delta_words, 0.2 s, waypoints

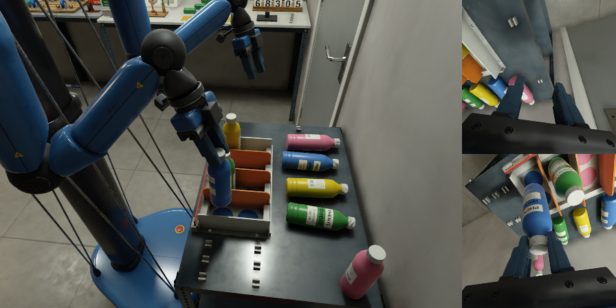R -35 417 423, 37 92 -16, 40 0 92, 29. L 74 466 854, 30 93 -22, 57 1 82, 46. Base. Camera 1517, -1 70 71, 100 2 0

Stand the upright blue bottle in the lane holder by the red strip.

R left 1 down 28 away 1 cw 6 close 28 L right 0 B500500500
